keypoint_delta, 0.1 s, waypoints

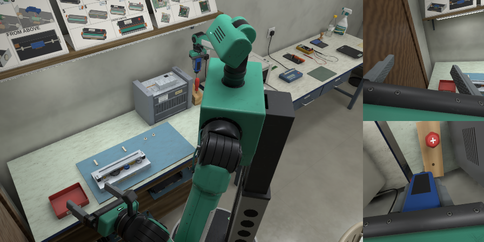R 132 1029 1754, 1 100 3, -91 2 -41, 42. L -226 653 435, -80 7 59, 57 38 73, 110. Base. Camera 1278, 1 66 75, 100 -2 0

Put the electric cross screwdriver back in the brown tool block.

R481499509488501491508498496 L500500500501500501501500501 B500500500
